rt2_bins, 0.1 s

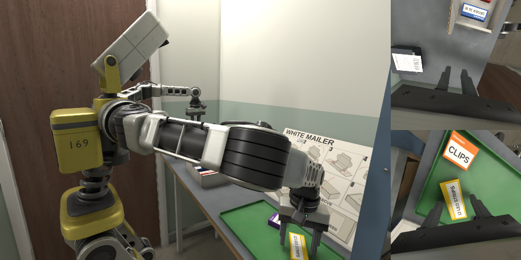R 391 -468 30, -1 0 -100, -55 84 1, 65. L 555 269 212, 1 0 -100, -98 21 -1, 25. Base. Camera -81 -677 455, 54 81 -23, 83 -56 -1

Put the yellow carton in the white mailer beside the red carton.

0 128 128 127 128 128 128 104 128 128 128 128 128 128 197 128 128 128
